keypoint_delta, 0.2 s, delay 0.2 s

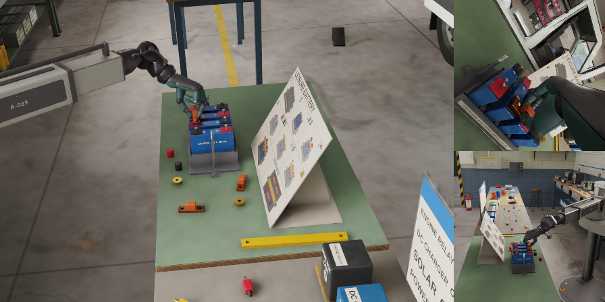R -142 812 1507, 13 94 -33, 99 -8 14, 10, tips 13 35 121, 24 60 122, 6 60 123, -8 29 65, -17 31 57. Base. Camera 949, -3 54 84, 100 5 0

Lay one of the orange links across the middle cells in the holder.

R501505499494501499503500500t500498501i500501500m500502501r500500499l500499501 B500500500
